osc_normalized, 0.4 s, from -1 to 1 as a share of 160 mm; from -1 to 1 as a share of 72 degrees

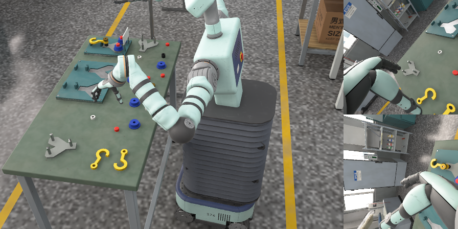R 618 -310 1151, 52 77 38, 75 -20 -63, 81, tips 13 -10 103, 18 89 104, 3 90 105. L 392 426 1088, 0 0 -100, -100 0 0, 81, tips 13 10 103, 18 -89 104, 3 -89 105. Base. Camera -159 1465 2022, 21 -72 -66, -96 -26 -2

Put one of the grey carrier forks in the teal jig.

[0.306, -0.273, -0.351, 0.677, 0.343, -0.291, -1.00, 0.000, 0.000, 0.000, 0.000, 0.000, 0.000, 0.000, 0.000, 0.000, 0.000, 0.000, 0.000, 0.000, 0.000, 0.000, -1.00, 0.000, 0.000, 0.000, 0.000, 0.000, 0.000, 0.000, 0.000, 0.000, 0.000, 0.000, 0.000]
